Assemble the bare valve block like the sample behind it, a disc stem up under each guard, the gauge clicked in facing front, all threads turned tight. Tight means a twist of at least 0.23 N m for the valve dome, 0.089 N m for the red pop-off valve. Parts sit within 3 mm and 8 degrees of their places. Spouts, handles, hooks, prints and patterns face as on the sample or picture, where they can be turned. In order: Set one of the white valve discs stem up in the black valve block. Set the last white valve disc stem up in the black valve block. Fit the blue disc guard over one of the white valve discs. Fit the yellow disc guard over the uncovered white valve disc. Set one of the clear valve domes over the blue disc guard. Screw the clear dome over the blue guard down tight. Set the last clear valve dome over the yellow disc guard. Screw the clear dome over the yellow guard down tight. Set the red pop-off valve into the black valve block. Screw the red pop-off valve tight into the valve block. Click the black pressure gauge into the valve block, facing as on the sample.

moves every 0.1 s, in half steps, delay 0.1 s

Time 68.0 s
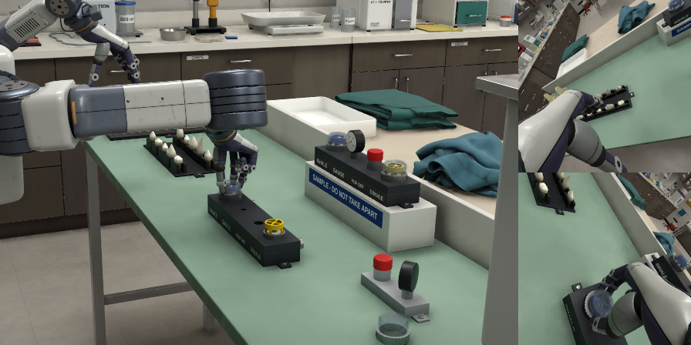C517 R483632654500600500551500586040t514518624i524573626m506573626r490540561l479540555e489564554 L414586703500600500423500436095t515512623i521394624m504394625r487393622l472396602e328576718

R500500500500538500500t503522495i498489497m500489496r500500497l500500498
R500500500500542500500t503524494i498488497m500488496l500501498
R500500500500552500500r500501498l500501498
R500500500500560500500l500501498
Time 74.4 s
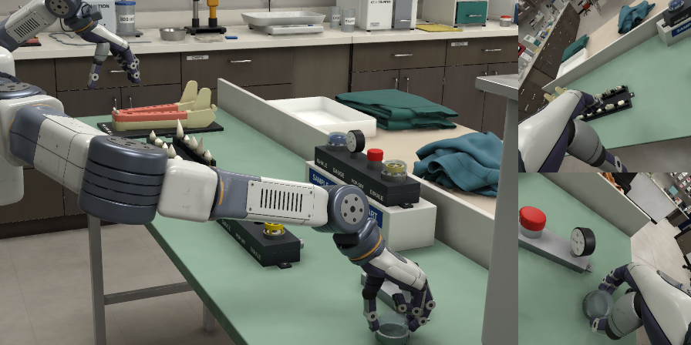C517 R551643523500600500598500519043t515516624i524574626m506574626r490540566l479539559e457573480 L414586703500600500423500436095t515512623i521394624m504394625r487393622l472396602e328576718

R499480502500496500500t502522496i499491498m500492497r500500497l500500497
R497458507500490500500t502531492i499487497m500488496l501500497
R485434524500482500500t502528493i498486497m500488496r500500497
R473422543500476500500t502529492i498484496m500485495r500500497l501501498
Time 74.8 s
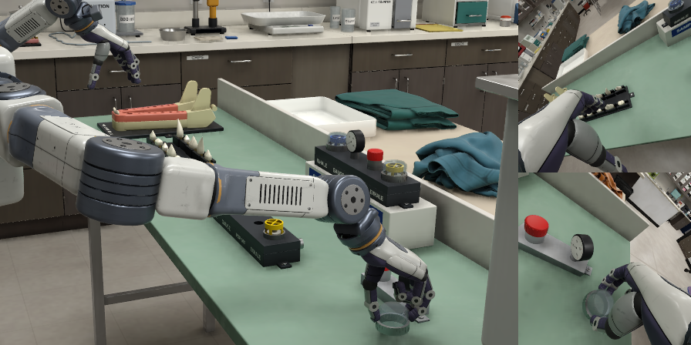C517 R550635525500600500597500525040t515519624i524574625m506573625r490540563l479539556e455573479 L414586703500600500423500436095t515512623i521394624m504394625r487393622l472396602e328576718

R460426568500470500500l501501498e492508494 Le501500498
R451440585500468500500r500500497l500500498
R447456595500470500500l500500498
R442468599499472502500r500501497l500500498
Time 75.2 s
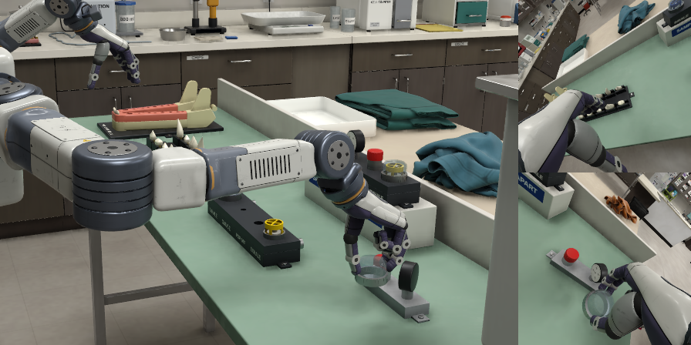C517 R541623541501600500589499545039t515519624i524574625m507573625r490540560l479540554e454574478 L414586703500600500423500436095t515512623i521394624m504394625r487393622l472396602e328576718

R442478601499474502500
R440486600502474501500l500501498
R439490602502474501500r499501499
R440492605502476501500
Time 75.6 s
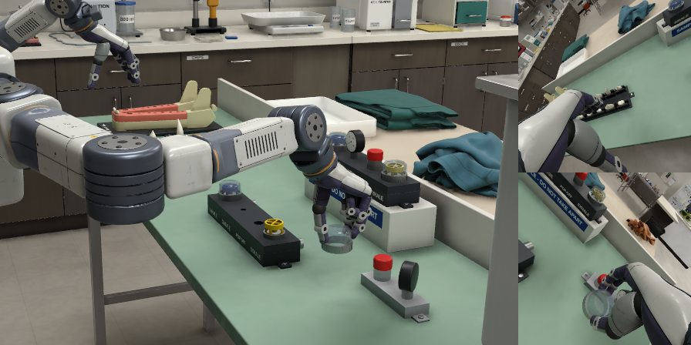C517 R528619561501600500579500561039t515519624i524574625m507573625r490541557l479541551e458572481 L414586703500600500423500436095t515512623i521394624m504394625r487393622l472396602e328576718

R441494603500476500500
R441494603500476500500r500501499l500501500e539484536
R439494602500474500500e542478544 Le496496500
R440496600502476501500e544478549 Le497498501
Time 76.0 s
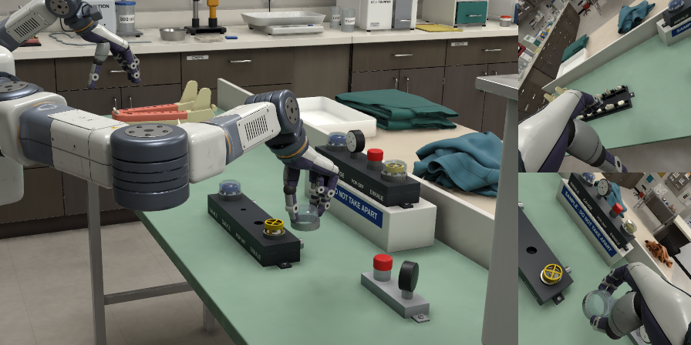C517 R516618583501600500568500574039t515519624i524574625m507573625r490542556l478542551e466569489 L414586703500600500423500436095t515512623i521394624m504394625r487393622l472396602e328575718

R445510594501476503500e542486550
R453520580500478500500e536486548
R472530551500484500500e524492534
R485532524500492500500e513502516
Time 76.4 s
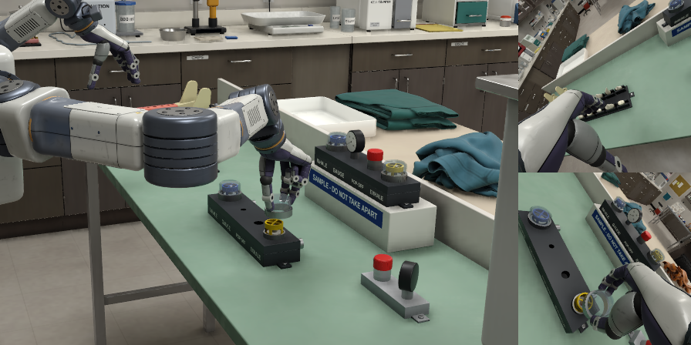C517 R507621599501600500556500583039t515519624i524574625m507573625r490542556l478542551e474566498 L414586703500600500423500436095t515512623i521394624m504394625r487393622l472396602e328576718

R496524505502496501500
hold
hold
hold
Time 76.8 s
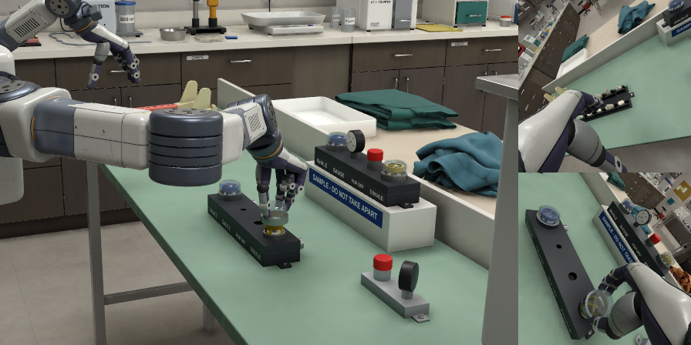C517 R506624599500600500555500584039t515519624i524574625m507573625r490542556l478542551e474567499 L414586703500600500423500436095t515512623i521394624m504394625r487393622l472396602e328576718

hold
R500504500
R500508500
R500512500
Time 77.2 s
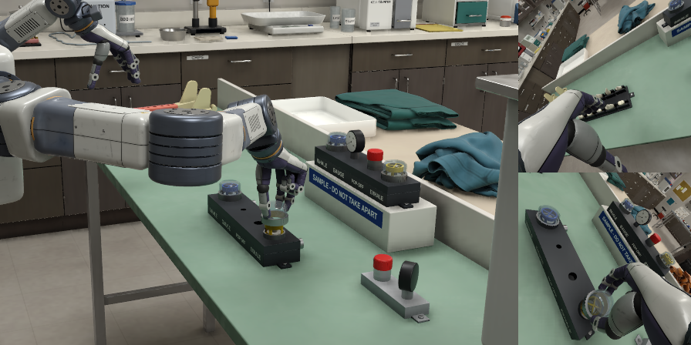C517 R506625599500600500555500584039t515519624i524574625m507573625r490542556l478542551e474568499 L414586703500600500423500436095t515512623i521394624m504394625r487393622l472396602e328576718

R500512500
R500512500
R500512500
R500512500
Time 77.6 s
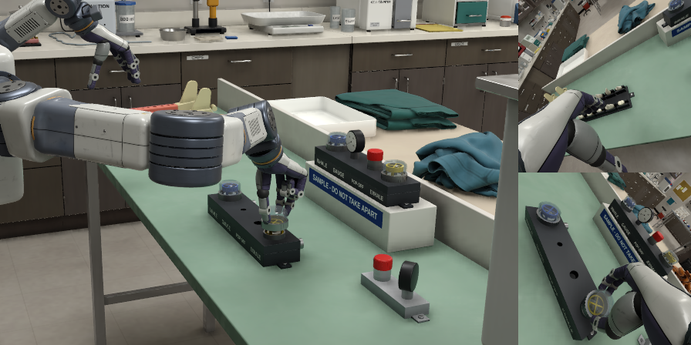C517 R506628600500600501555499584039t515519624i524574625m507573625r490542556l478542551e474568499 L414586703500600500423500436095t515512623i521394624m504394625r487393622l472396602e328576718

R500512500
R500510500
R500510500
R497512501
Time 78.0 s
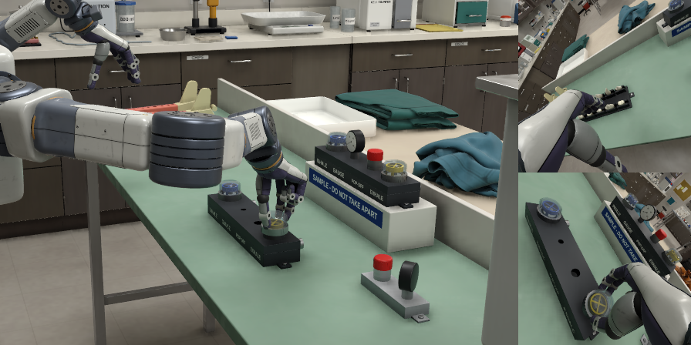C517 R506630600500600501555499584039t515519624i524574625m507573625r490542556l478542551e474569499 L414586703500600500423500436095t515512623i521394624m504394625r487393622l472396602e328576718

R498512499
R498512499
R502492501
hold
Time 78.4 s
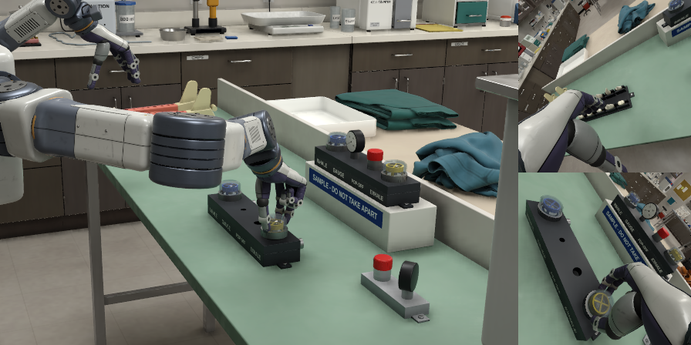C517 R506631600500600500555500584039t515519624i524574625m507573625r490542556l478542551e475569499 L414586703500600500423500436095t515512623i521394624m504394625r487393622l472396602e328576718

hold
hold
hold
R500498500t504530492i498485497r500501499
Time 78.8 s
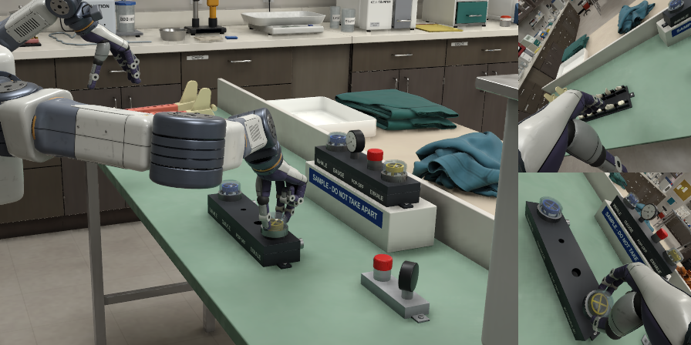C517 R506630600500600501555499584039t515519624i524573625m507573625r490542556l478542551e475569499 L414586703500600500423500436095t515512623i521394624m504394625r487393622l472396602e328576718

hold
R500500500
R497500501
R497502501
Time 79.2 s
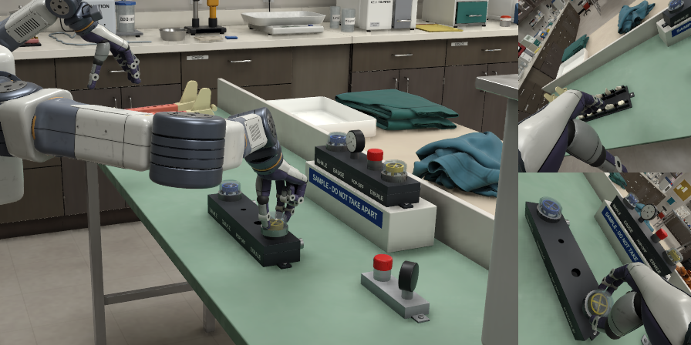C517 R506630600500600500555499584039t516519624i524574625m507573625r490543556l478542551e475569499 L414586703500600500423500436095t515512623i521394624m504394625r487393622l472396602e328576718

R500506500
R500508500
R500508500
hold
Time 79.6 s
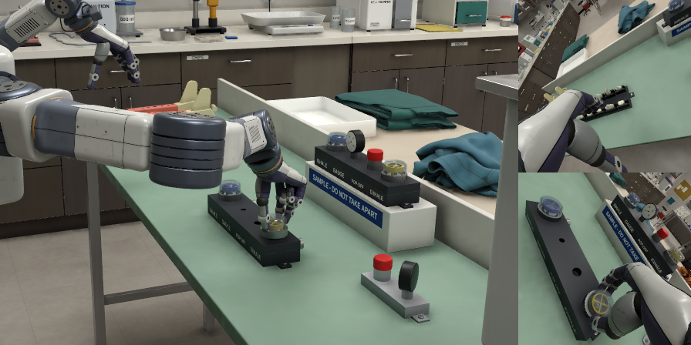C517 R506631600500600500555500584039t516519624i524573625m506573625r490543556l478542551e475569499 L414586703500600500423500436095t515512623i521394624m504394625r487393622l472396602e328576718

Rt501530492m499487496
hold
hold
R500500500498516499500
R500500500498536499500
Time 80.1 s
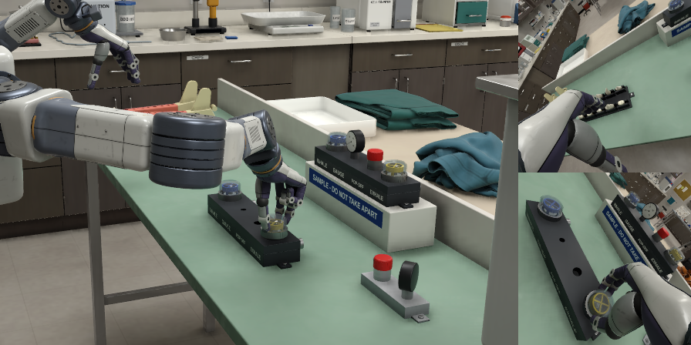C517 R506631600500600500558500582039t515519624i524573625m505573625r490543556l478542551e475569500 L414586703500600500423500436095t515512623i521394624m504394625r487393622l472396602e328576718

R500500500500564500500e516512520
R500500500500586500500
R500500500500604500500
R502500501500612500500
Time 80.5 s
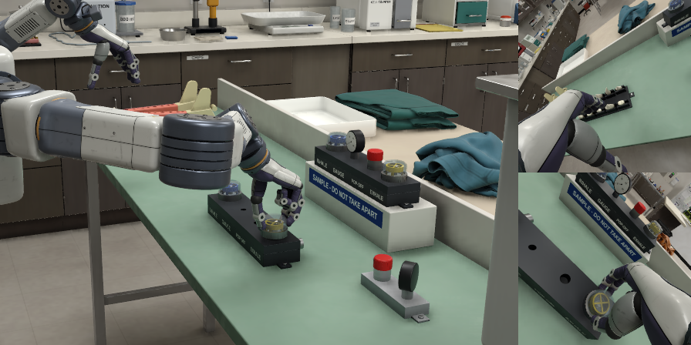C517 R506631600500600500592500539039t515519624i524574625m505573625r490543556l478542551e479571507 L414586703500600500423500436095t515512623i521394624m504394625r487393622l472396602e328576718

R500498500501586498500
R500498500
R500498500500512500500
hold
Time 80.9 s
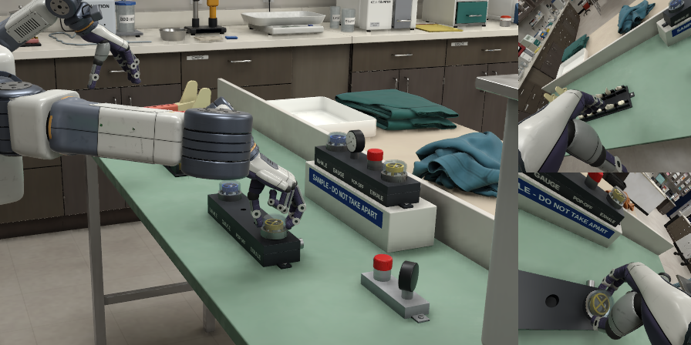C517 R506631600500600500600500502039t514519624i524573626m505573625r490543556l478542551e483571516 L414586703500600500423500436095t515512623i521394624m504394625r487393622l472396602e328576718

hold
Rt502520496i499490498m500491497
Rt501505500i500498500m500498500
Rt500499500i500502500m500501500
Rt500497500i500504500m500504500
Rt500494500i500506500m500506500r500500501l500500501
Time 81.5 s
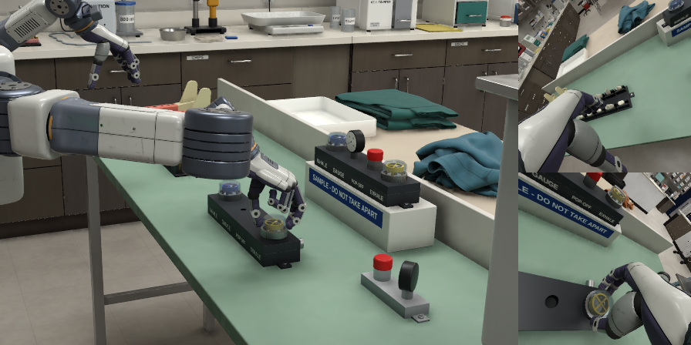C517 R506631600500600500600500502044t514516625i524576626m505575626r490543556l478542551e483571516 L414586703500600500423500436095t515512623i521394624m504394625r487393622l472396602e328576718

Rt500492500i500507500m500508500r500498504l501498503
Rt501496500i500504500m501505500r500499503l500499503
Rr500498506l501498505
R505500504500498500500l500499503
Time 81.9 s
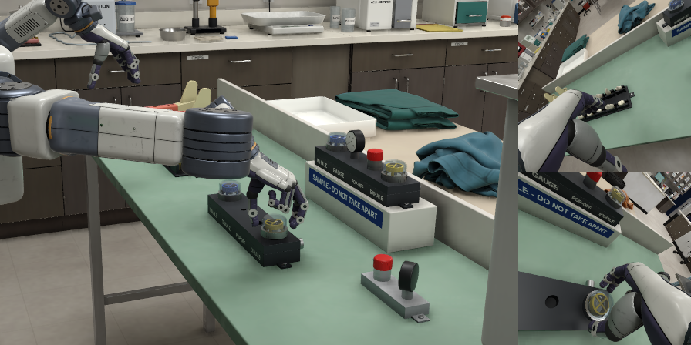C517 R506631600500600500600500502057t515510625i524582626m506582626r490541560l478540555e483571516 L414586703500600500423500436095t515512623i521394624m504394625r487393622l472396602e328576718

R520496519500494500500t500501500r500500504l500500503
R532494531500490500500r500500502l500500502
R536496533500488500500r500500502
R535498526500486500500t501505500r500500502
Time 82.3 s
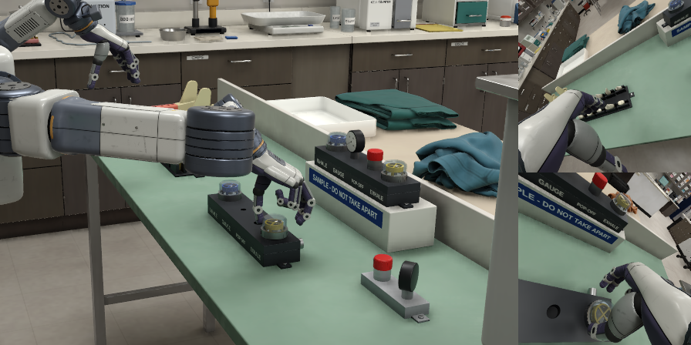C517 R511630605500600500600500508062t515505625i524582626m506582626r490540564l478539558e485571519 L414586703500600500423500436095t515512623i521394624m504394625r487393622l472396602e328576718

R538500514500486500500t500509500l501500501
R539500501500488500500t498510500r500500501
R535500489500488500500t496510499
R529502478500488500500t494507499
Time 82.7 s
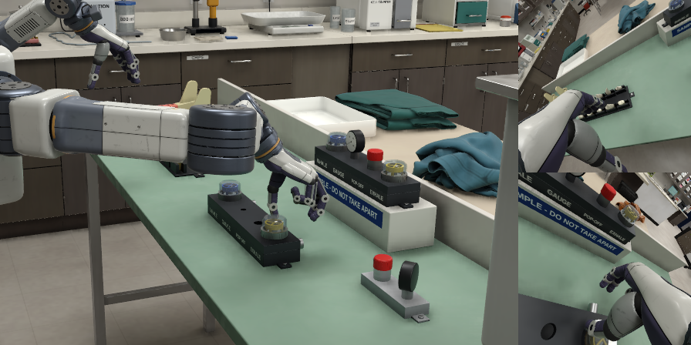C517 R518630607499600500599500517054t521513625i524582626m506582626r490541566l479539559e485571519 L414586703500600500423500436095t515512623i521394624m504394625r487393622l472396602e328576718

R520502467500486500500t492504499
R509502463500486500500t491500500
R497502462498486499500t491495500
R484504467500486500500t493492500
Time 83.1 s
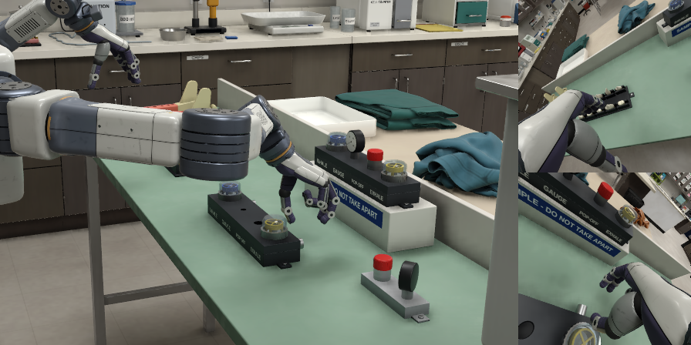C517 R521630600500600500597500525046t514521623i524582626m506582626r490541566l479539559e482571512 L414586703500600500423500436095t515512623i521394624m504394625r487393622l472396602e328576718

R472504475500486500500t496490501
R465504485500488500500t499489501
R460502496500488500500t502489501
R460502507500486500500t505491500
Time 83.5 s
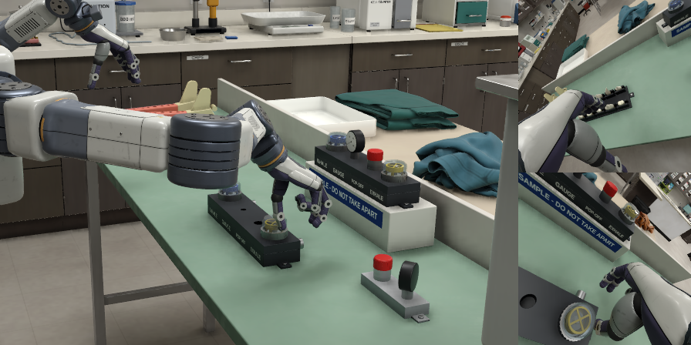C517 R515630597500600500594500534054t507513624i524582626m506582626r490541566l479539559e479571506 L414586703500600500423500436095t515512623i521394624m504394625r487393622l472396602e328576718

R463502521500486500500t507493500
R470502531500488500500t508496500
R479500539500488500500t509500501
R491500542500488500500t508504501
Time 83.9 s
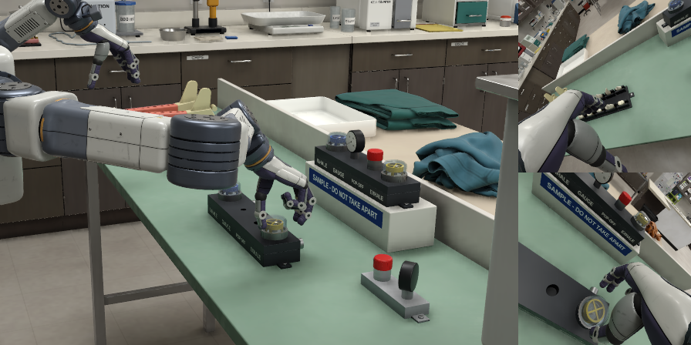C517 R509631602500600500591500542064t512503624i524582626m506582626r490541566l479539559e480572509 L414586703500600500423500436095t515512623i521394624m504394625r487393622l472396602e328576718

R504502541500488500500t507507501
R517502536500488500500t505508501
R526502526500488500500t502509500
R532502518502488501500t499510500
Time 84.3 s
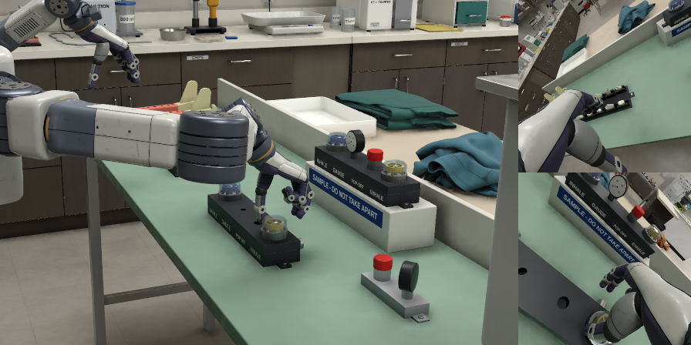C517 R511631609500600499587500550060t521507625i524582626m506582626r490541566l479539559e483572514 L414586703500600500423500436095t515512623i521394624m504394625r487393622l472396602e328576718

R535502504502488501500t497509500
R536502492500488500500t495507500
R529502478498486499500t493504500
R521502470500486500500t492501499
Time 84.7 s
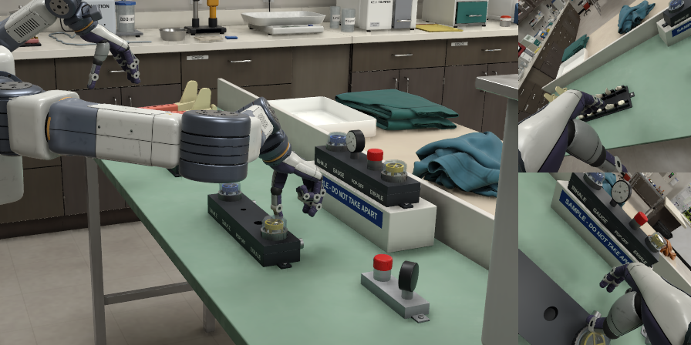C517 R517631609500600500582500558049t521518625i524582626m506582626r490541566l479539559e482572513 L414586703500600500423500436095t515512623i521394624m504394625r487393622l472396602e328576718

R509502463500486500500t492497499
R497504462500488500500t493494500
R484504465500488500500t495490500
R472504469500488500500t498489501
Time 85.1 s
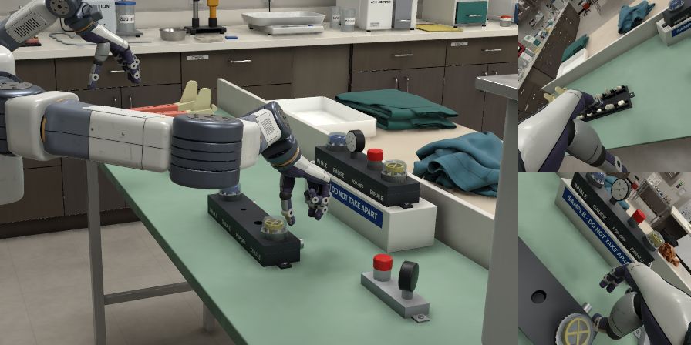C517 R518631603500600500576500564047t511520623i524582626m506582626r490541566l479539559e479572507 L414586703500600500423500436095t515512623i521394624m504394625r487393622l472396602e328576718

R461504468500486500500t501488501
R453504473500486500500t503489501
R447506491499488502500t505491500
R453506508499490502500t504499500
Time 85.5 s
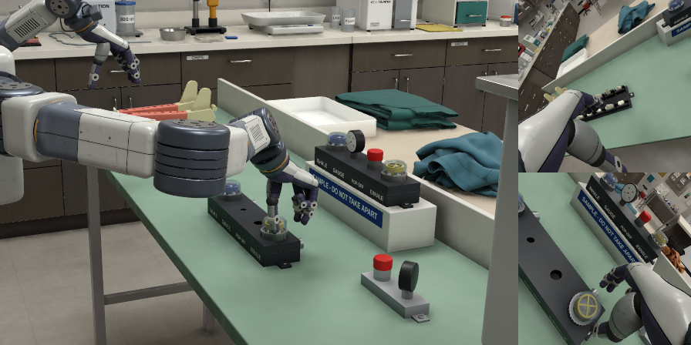C517 R510631598500600500570500571060t513507624i524582626m506582626r490541566l479539559e475572500 L414586703500600500423500436095t515512623i521394624m504394625r487393622l472396602e328576718

R472506510t502503500
R490504504500496500500t501504500
hold
Rt500502500
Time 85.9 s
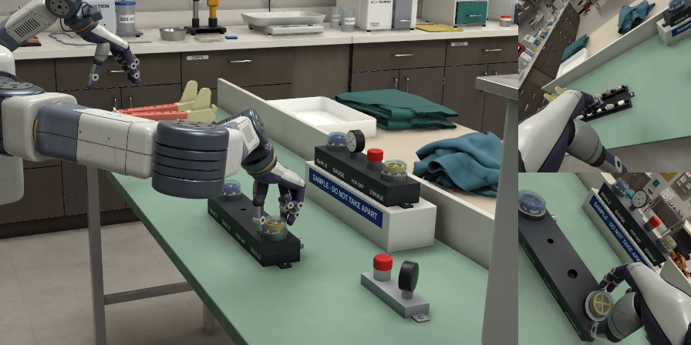C517 R506632600500600500568500574057t515510624i524582626m506582626r490541566l479539559e475572500 L414586703500600500423500436095t515512623i521394624m504394625r487393622l472396602e328576718

Rt500503500i500498499m500497499
Rt500505500i500495499m500494499
Rt500505500i500495500m500495500
Rt500505500i500495500m500496500
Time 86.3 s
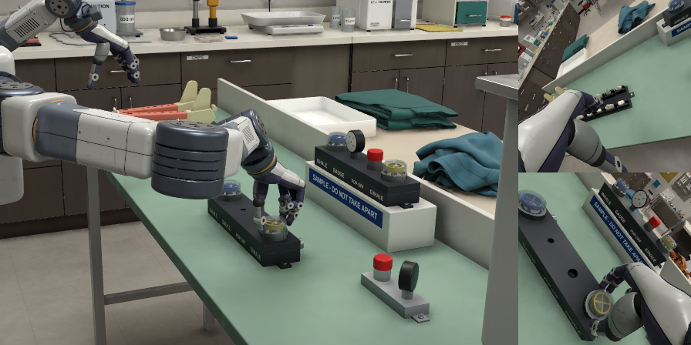C517 R506632600500600500568500574048t515515624i524578625m506577625r490541566l479539559e475572500 L414586703500600500423500436095t515512623i521394624m504394625r487393622l472396602e328576718

Rt500504500i500496500m500496500
Rt500504500i500495500m500495500
Rt500501500i499500500m500499500
Rt501511498i499496499m500495498r500500499l500500499
R500500500t502522495i499491498m500491497r500500497l500500497
Rt502529492i499487497m499487496
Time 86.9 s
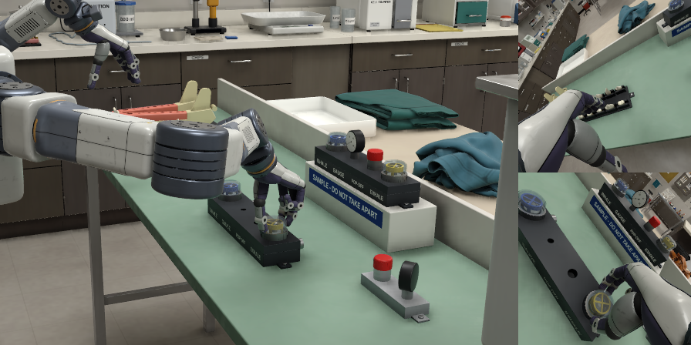C517 R506632600500600500568500573041t515518624i524574625m506575625r490541565l479539559e475572500 L414586703500600500423500436095t515512623i521394624m504394625r487393622l472396602e328576718

R500500500500502500500t502527493r500500497l501500497
R501500503500512500500t502528493i498485497m500486496r500500497
R502500501500526500500m500486496r500500497l501501498
R502500501500542500500i498486497r500500497l500500498e514494519
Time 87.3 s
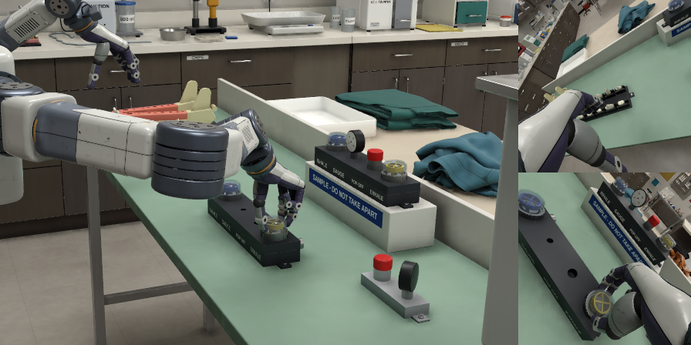C517 R506632600500600500572500570039t514519624i524573625m506574625r490540561l479540555e476572501 L414586703500600500423500436095t515512623i521394624m504394625r487393622l472396602e328576718

R500500500500554500500t504529492r500500497l500500498
R502500501500560500500
R503500499500562500500t506529492r500501498l500501498
R503498499498552499500
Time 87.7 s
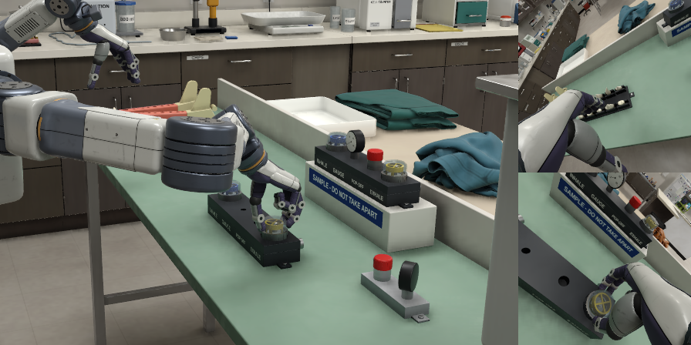C517 R506632600500600500592500539039t511519624i524572625m507574625r490540558l479540553e480572508 L414586703500600500423500436095t515512623i521394624m504394625r487393622l472396602e328576718

R501498498498536499500t510529492r499501498
R501500498500526500500
R502500496500522500500t511529492r499501499l500501499
R501500498500500500500
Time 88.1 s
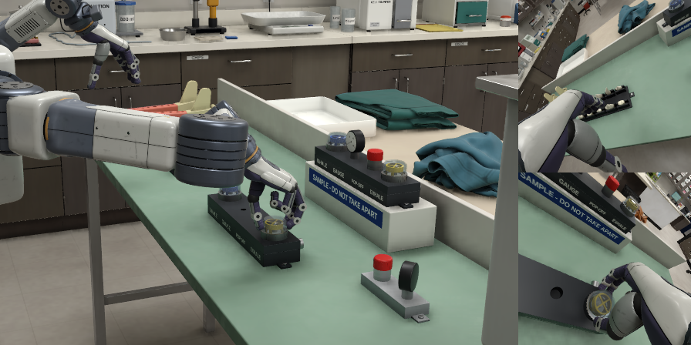C517 R506632600500600500599500516039t509519624i525572625m507574625r490541557l479541551e482573513 L414586703500600500423500436095t515512623i521394624m504394625r487393622l472396602e328576718

Rt514529492m498485495r500502499
hold
hold
Rt514529492
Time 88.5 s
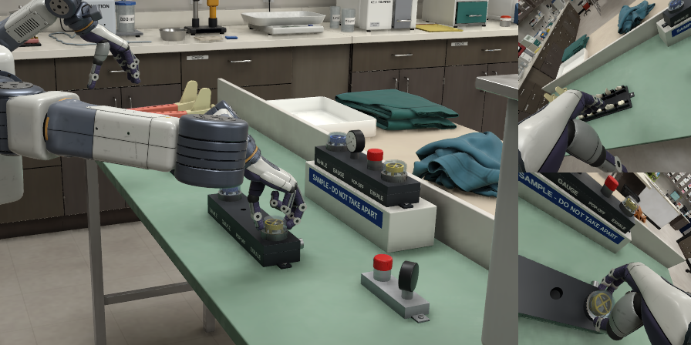C517 R506632600500600500598499519039t510519624i525572625m506574625r490543556l478542551e482573512 L414586703500600500423500436095t515512623i521394624m504394625r487393622l472396602e328576718

Rt514527493i497489497m499487496
Rt506512498i499495499m500494498
R501502498t500499500i500501500m500501500
Rt500497500i500502500m500502500
R498502499t500496500i500504500m500504500
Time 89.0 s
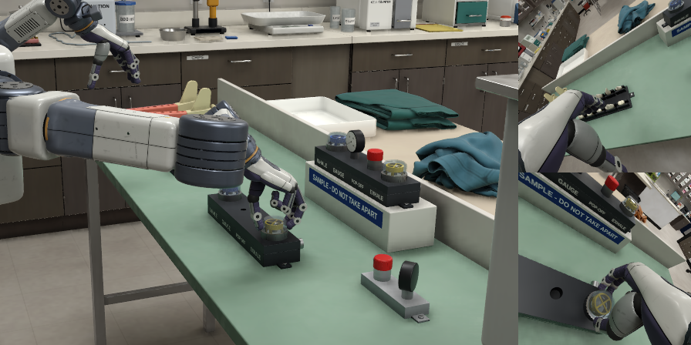C517 R506632600500600500598500519042t509517624i525573625m506575625r490543556l478542551e482573512 L414586703500600500423500436095t515512623i521394624m504394625r487393622l472396602e328576718

R498500499t503492500i499509500m500509500r500499502l500499501
R500498500500500500500t504494500i499509500m500505500r500498506l500498505
R503480499500498500500t504497500i499505500r500499504l500498504
R509458495500494500500t503500500r500497504l500500504
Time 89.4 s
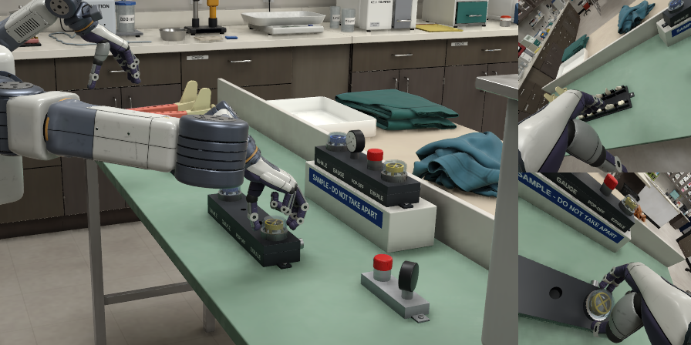C517 R506632600500600500598500518057t513510624i524582625m506582625r490541560l478540554e482572512 L414586703500600500423500436095t515512623i521394624m504394625r487393622l472396602e328576718

R526444481500488500500t502501500r500498504l501499504
R551442463500484500500l501499504
R573458446500484500500
R586476437500484500500r500500502
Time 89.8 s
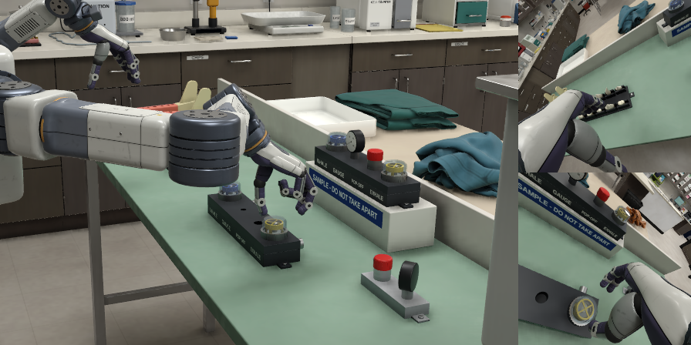C517 R513621595500600500596500527056t515511624i524582625m506582625r490539564l479539558e477570503 L414586703500600500423500436095t515512623i521394624m504394625r487393622l472396602e328576718

R591498434500484500500r500501501l500500501
R591510434500486500500r500501501
R591516434500486500500r500501501
R589518434500488500500
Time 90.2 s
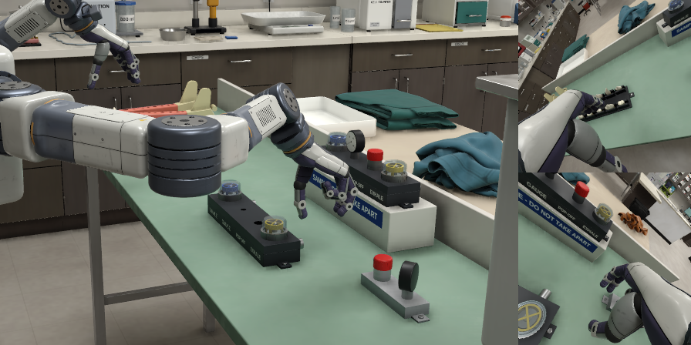C517 R532621581500600500593500537056t515511624i524582625m506582625r490540565l478539560e473571496 L414586703500600500423500436095t515512623i521394624m504394625r487393622l472396602e328576718

R586518437500488500500
R582522439500488500500
R565526454501490498500
R541530470501492498500
